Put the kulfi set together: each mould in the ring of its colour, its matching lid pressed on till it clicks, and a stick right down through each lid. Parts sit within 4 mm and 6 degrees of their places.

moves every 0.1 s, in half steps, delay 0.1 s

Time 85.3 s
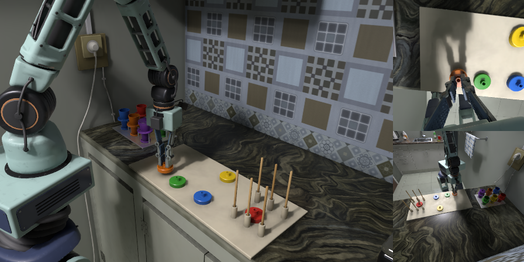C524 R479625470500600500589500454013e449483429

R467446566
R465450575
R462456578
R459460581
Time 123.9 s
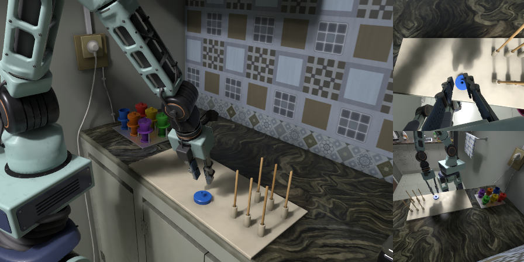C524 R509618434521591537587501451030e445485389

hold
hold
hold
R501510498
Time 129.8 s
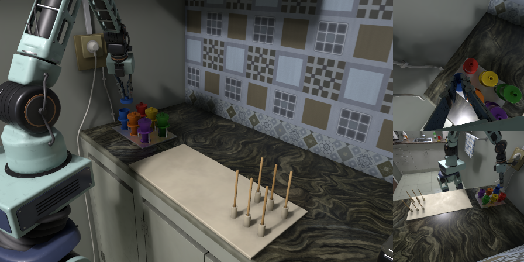C524 R431599559498591542600500504014e429485458

R484526494
R484538494
R491536498
R497530497
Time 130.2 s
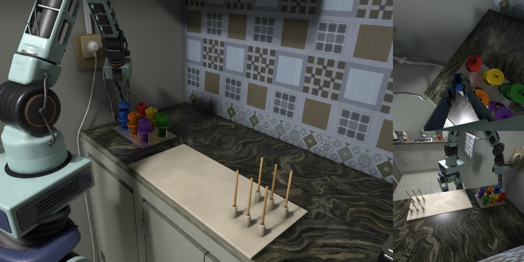C524 R428604558497590543600501504014e429486460

R500526497
R500522500
R500520500
R500522497
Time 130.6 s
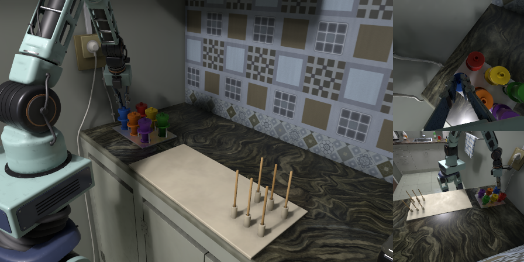C524 R428610558497590544600501504014e429488463

R500526497
R500530497
hold
hold
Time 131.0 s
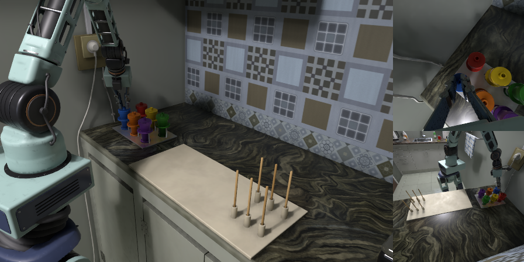C524 R428611558498589545600500505014e429488463

R501514496
R501502496496500499512
R501500498
hold
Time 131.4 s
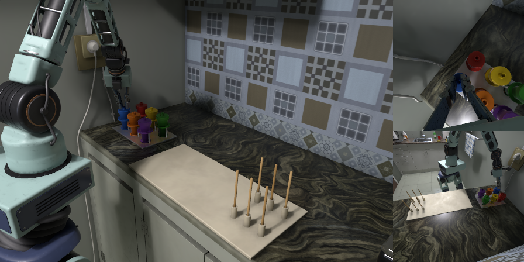C524 R428610558498590544600500505015e429488463

hold
R500500500
R500490500
R500472500
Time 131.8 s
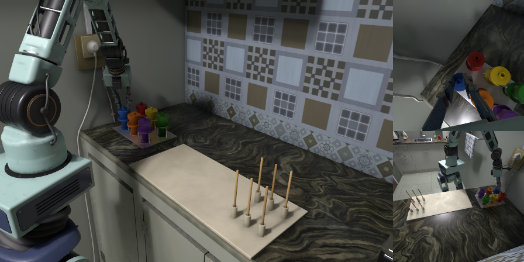C524 R428610558498590544600500505026e429488463

R503446500
R505426494
R528428471
R553442445497502500500
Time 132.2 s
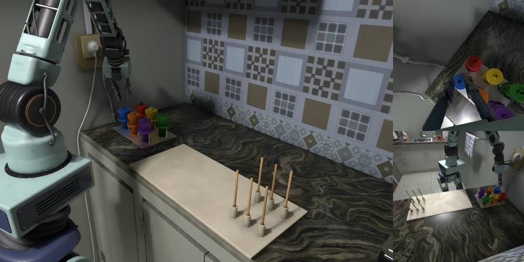C524 R428599558498590544600500504026e428484457

R571460429
R574474426496504502500
R575482425494506500500
R575486425493506499500
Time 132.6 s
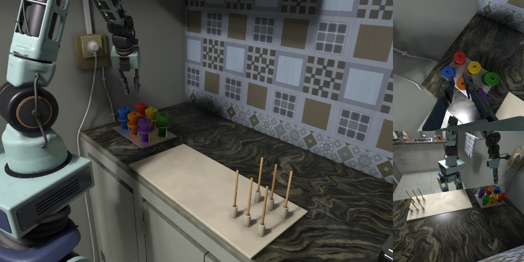C524 R442590543499591542600500502026e429478442

R575488422492508501500
R578490422490510499496
R578494422490512499500
R578496422489512501500
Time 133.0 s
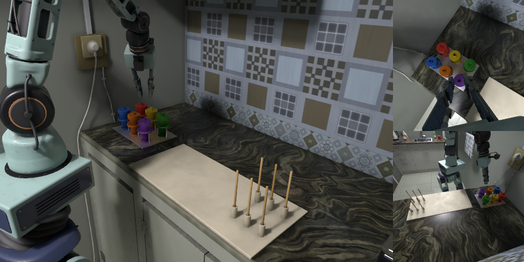C524 R458587526501593537600500496026e427475432

R578496422489512501500
R576496423487512500500
R574496423486514501500
R578498422486514501500e519502487
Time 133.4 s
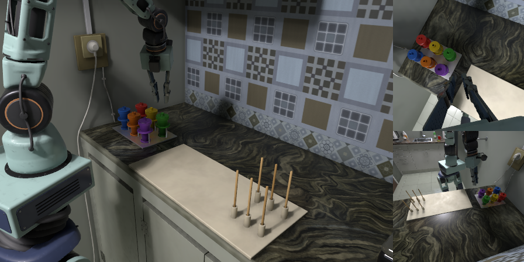C524 R475586509504595530599500487022e426474428

R578500422487514502500e525504487
R576500423487514502500
R575502422487514502500
R575502422487514502500
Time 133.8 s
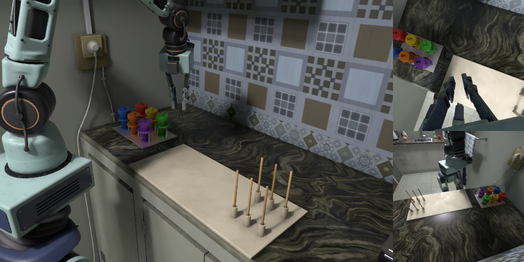C524 R492585491504598520597501477022e431475425

R578502422489514501500
R576502423489514501500
R576504423489512504500
R576506423489512504500
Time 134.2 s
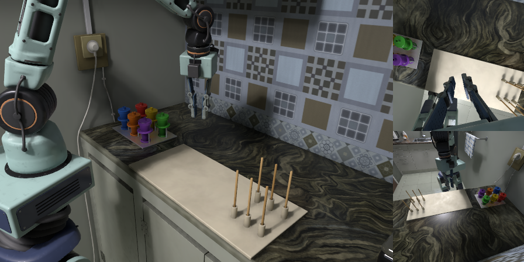C524 R508586474504599512594500467022e439478424

R576506423490512502500
R576506420492510501500
R575508422493508502500
R576508423493508502500e554530480
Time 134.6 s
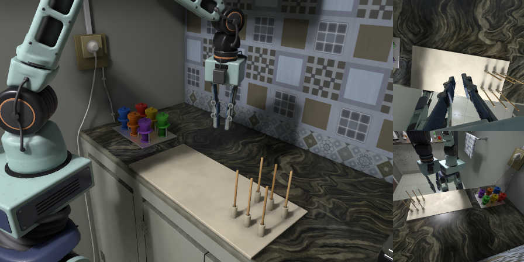C524 R525587456501600504591501459022e449482422

R574510426494506500500
R571512426497504500500
R561514439498502499500
R549514452498502499500
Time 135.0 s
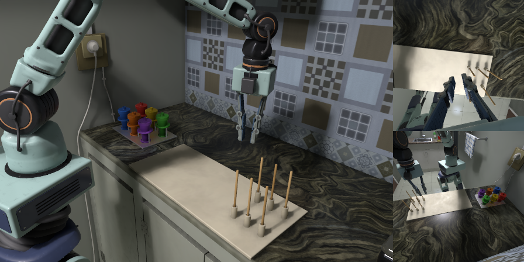C524 R541589439499600501589501455022e461490418

R532512469
R517512483
hold
hold
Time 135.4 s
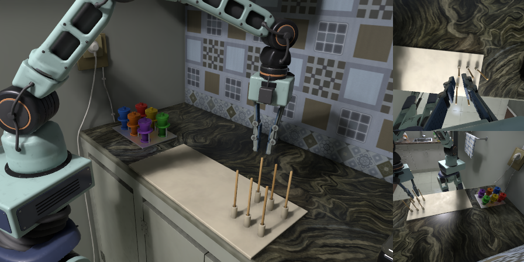C524 R549592431499600500589501454022e467494416

R500500500
R500500500
R500502500
R499510502
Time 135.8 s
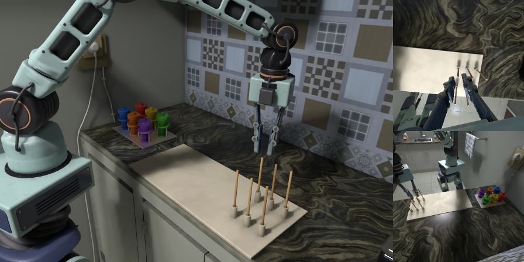C524 R549592431500600500589500454022e467494416

R499524502
R500540500
R498546499
R500538500
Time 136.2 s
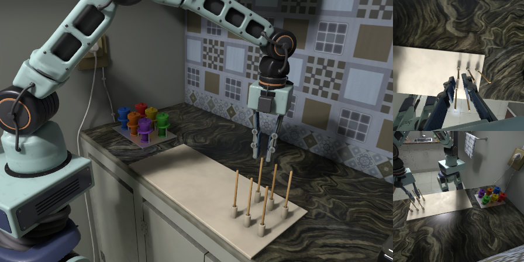C524 R549599431500600500589500454022e468495416

R500522500
R500510500
hold
R500500500
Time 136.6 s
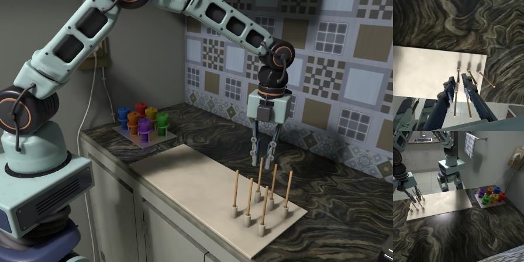C524 R549603431500600500589500454022e470497416

R500500500500500500478
hold
hold
hold
hold
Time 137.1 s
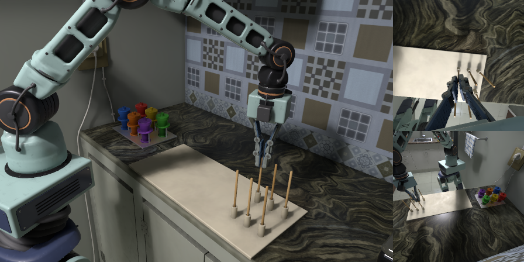C524 R549603431500600500589500454005e470497416

hold
hold
hold
R500488500
R500472500
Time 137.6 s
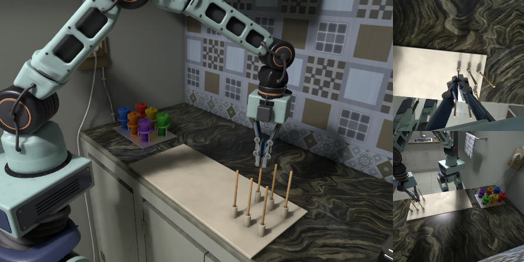C524 R549603431500600500589500454004e470497416

R500446500
R499424502
R495408506
R486406517
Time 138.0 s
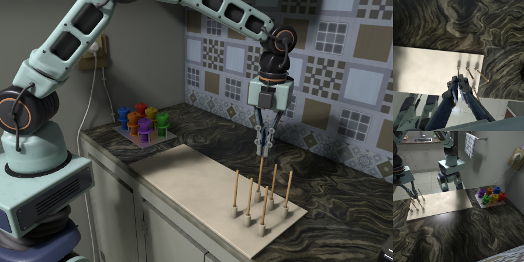C524 R549592431500600500589500454004e467494416

R468426544
R450452568
R438468581
R436476584
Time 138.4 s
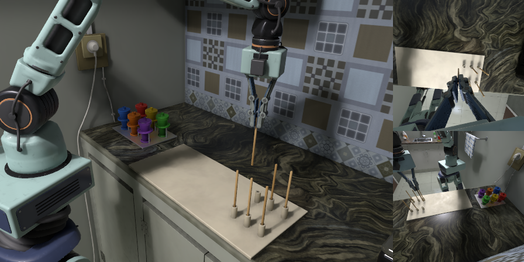C524 R542576440500600500589500454004e458488419

R436482584
R436486584
R434490586
R436490584
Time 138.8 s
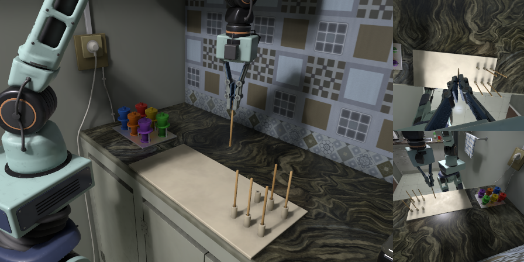C524 R528571459500600500589500454004e449482425

R436492584
R436494584e481494516
R434496586e486498517
R436494584
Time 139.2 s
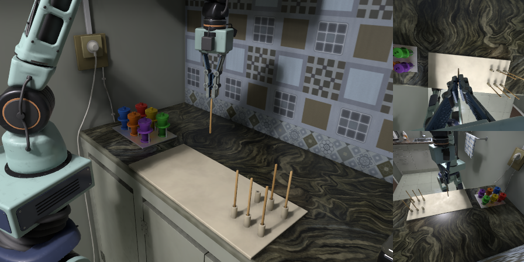C524 R514570478500600500589500454004e443480429

R436496584
R434498586
R434498586
R434498586500500500500
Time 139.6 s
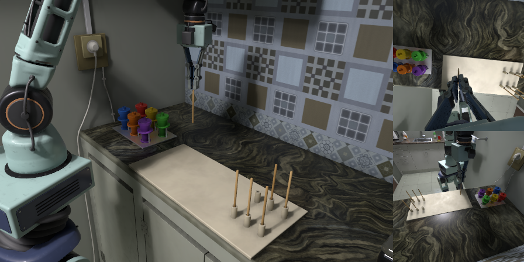C524 R500569497500600500589500454004e440480435

R436500587
R436502587
R434502586
R434502586
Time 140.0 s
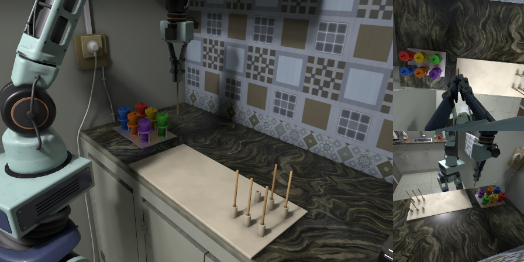C524 R486569516500600499589500454004e440482443

R436502584
R434504586
R434506586
R436506584
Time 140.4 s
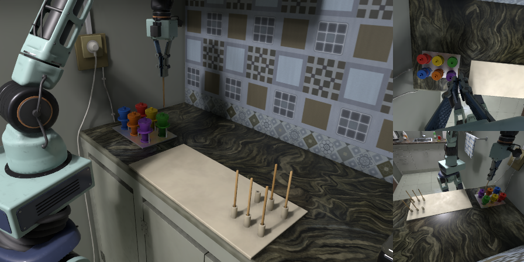C524 R471569535500600500589500454004e439487455

R436506584e498538561
R436508584
R437510586
R441512581
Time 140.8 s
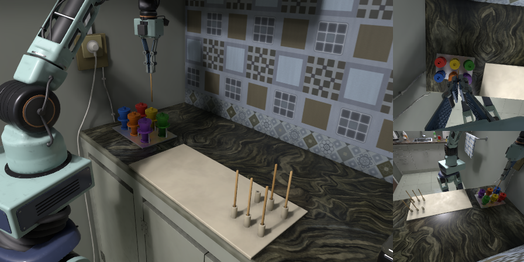C524 R457570554500600499589500454004e438496469

R449514569
R459514554
R474512533
R487510518
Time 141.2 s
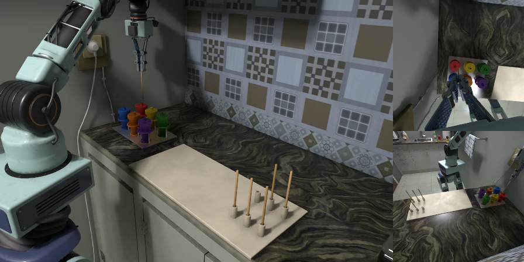C524 R446573570500600500589500454004e433507483

R495506506
R499502502
hold
hold
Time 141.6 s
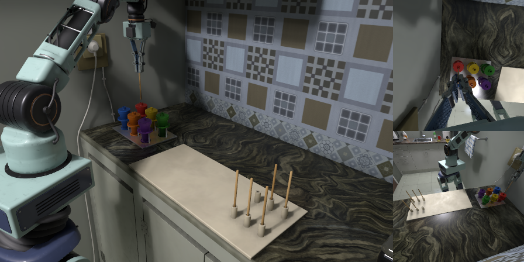C524 R444575572500600500589500454004e432509485

R502510501
R502522501
R502528501
R500528500
R500538500
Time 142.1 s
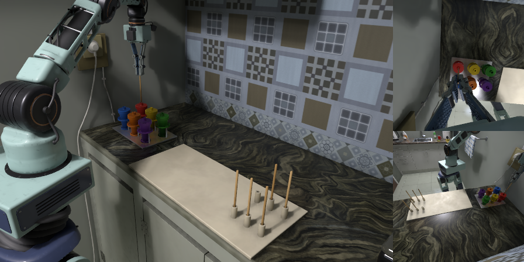C524 R444579572500600500589500454004e433510485

R500552500
R500566500
R500570500
R500566500
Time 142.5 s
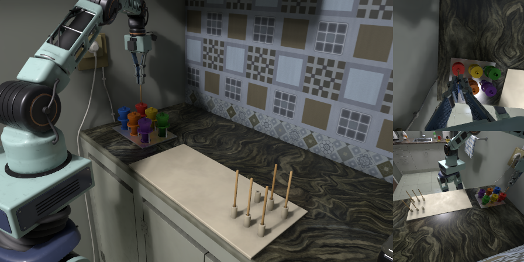C524 R444590572500600500589500454004e434511485

R500554500
R500536500
R500522500
hold
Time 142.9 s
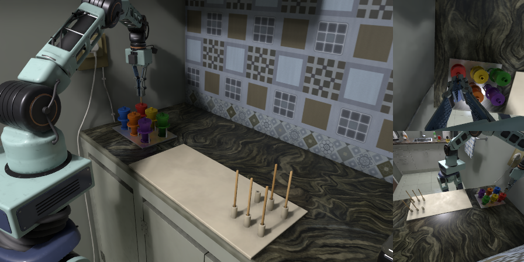C524 R444602572500600500589500454004e435513487

hold
R500504500500500500514
hold
hold
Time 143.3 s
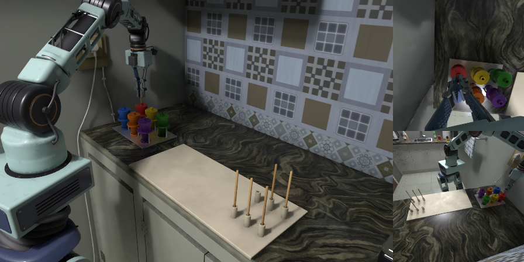C524 R444603572500600500589500454007e435513487

hold
R500496500
R500486500
R500472500
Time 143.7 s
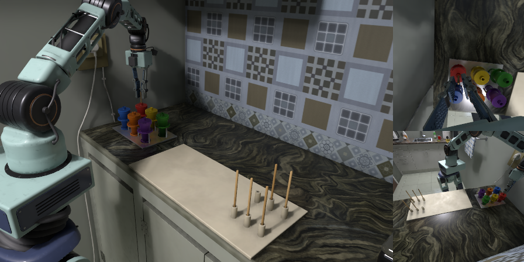C524 R444603572500600500589500454020e435513487

R499448502
R500428497
R511422478
R526428454
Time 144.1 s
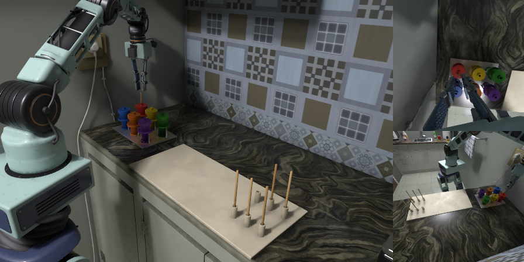C524 R444592572500600500589500454020e434510485

R540448429e522438434
R547468414500502500500e524434420
R551482407501504498500
R551488407501506498500
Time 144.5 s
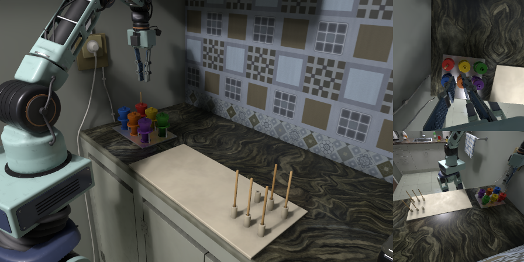C524 R452580558500600501588500453020e437497471

R551492407504508498500
R553496408504508498500
R551496407503508497500
R551498407504510495503
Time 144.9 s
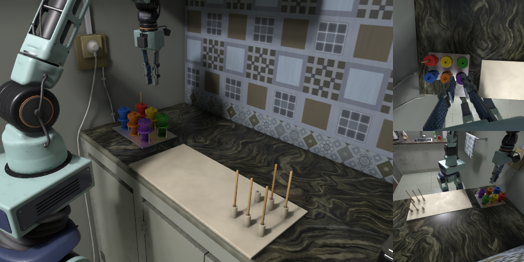C524 R463578537502600505586500449020e436485453

R554500407505510497503
R552500405505510497500
R553502408504512495500
R551504407505512494500
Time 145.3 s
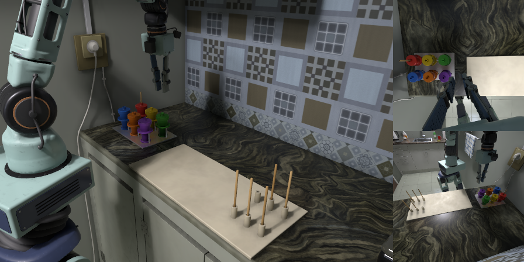C524 R474578516505599509582501443023e431478438

R554504407505512494500
R552504405505512494500
R551504410505512494500
R553506408505514494500
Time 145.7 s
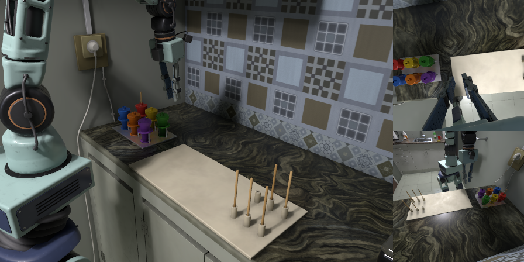C524 R485579495511599513576500435023e423474428

R554506407505512494500
R553508408505512494500
R551508407505512494500
R552508405505512494500
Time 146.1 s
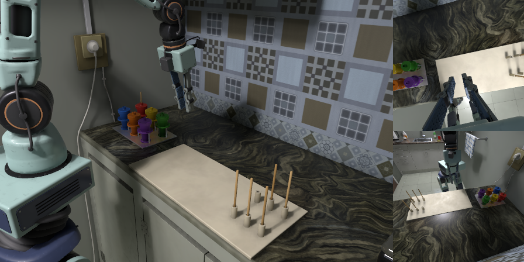C524 R497581475517597517570500428023e419473422

R552510405504510495500
R551510410502510494500
R551512410502510494500
R553512408502508494500
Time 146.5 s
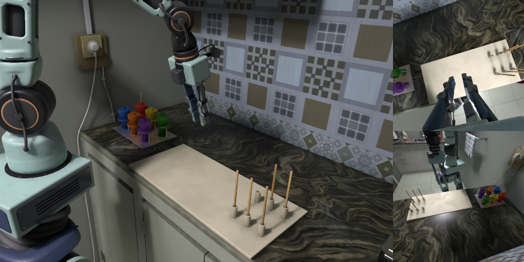C524 R508583454522596519564501423023e419472419

R554514407502508494500
R553514408501508496500
R550516408503506497500
R547518414
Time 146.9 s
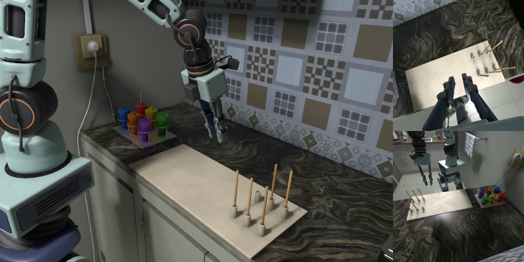C524 R519586433526594520559500419023e426474417

R543518426500502497500e541512477
R531518445
R520514462
R511512481
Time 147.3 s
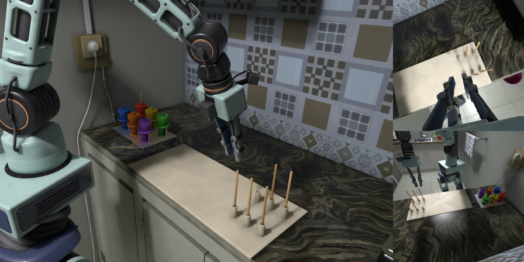C524 R528590417528594520558501419023e435476413

R504508493
hold
hold
hold
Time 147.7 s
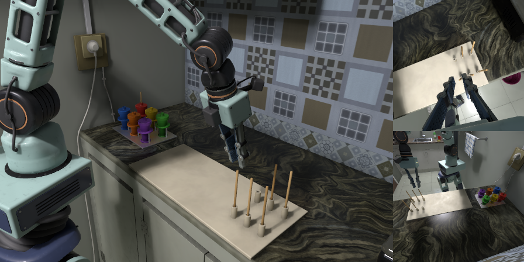C524 R529591414528594520558500418023e437477412

R500506500
R501516498
R503530500
R502540501
